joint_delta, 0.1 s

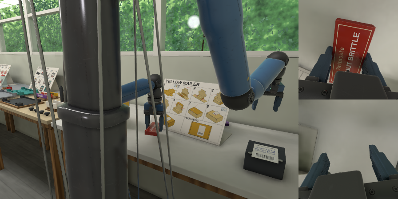R joints 19 23 94 9 -105 -35, 582 -352 173, 24 8 -97, 33 -94 0, 80. L joints -28 -13 118 0 -105 -136, 319 86 63, 0 0 -100, -27 96 0, 57. Torso joints 736. Base. Camera -424 -359 405, 82 53 -23, 54 -84 1

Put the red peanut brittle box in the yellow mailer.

R503501496502502498500 L496502499499499504492 B500494511
